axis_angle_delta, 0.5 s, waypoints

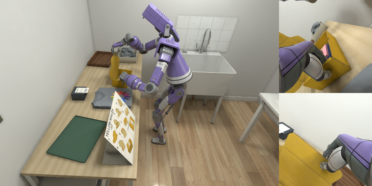R 547 -33 1094, 25 4 -97, 95 17 26, 7, tips 15 34 124, 21 56 125, 4 56 126, -13 54 122. L 433 112 866, 31 -22 -92, -3 97 -24, 16, tips 15 -30 124, 21 -62 125, 4 -62 125, -12 -61 122. Base. Camera 63 1488 1796, 12 -79 -60, -99 -16 3

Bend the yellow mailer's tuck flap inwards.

right position: -1.8 -0.1 -0.4; rotation: 0.17 -0.98 0.00 16.8; gripper: 0.0; thumb: 0.1 1.8 -0.6; index: -0.1 -1.3 -0.4; middle: 0.1 -0.8 -0.3; ring: 0.0 -0.6 0.0
left position: 0.0 0.0 0.0; gripper: 0.6; thumb: 0.0 0.0 0.0; index: 0.0 1.0 0.0; middle: 0.0 0.9 0.0; ring: 0.0 0.2 -0.1
base: 0.0 0.0 0.0
